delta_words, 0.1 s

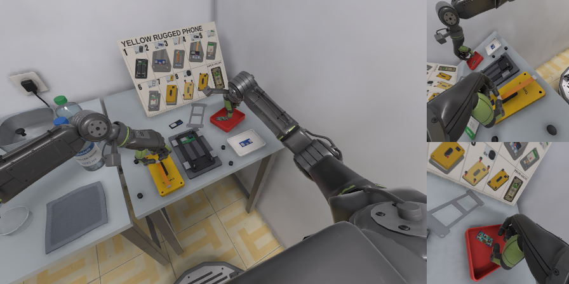R 60 504 594, 0 100 0, -9 0 100, 9, tips 18 30 106, 18 65 108, 6 43 74, -10 41 66, -21 39 59. L -177 490 343, 0 100 0, -87 0 -49, 2, tips 18 -34 106, 19 -57 108, 7 -45 64, -10 -42 56, -22 -42 51. Base. Head -23 49. Camera 537, 0 76 65, 100 0 0

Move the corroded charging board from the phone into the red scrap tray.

R right 0 open 1i500500500m500500500r500500500l500500500 L close 2t500497499i501504498m500500500r500500500l501501500 B500500500
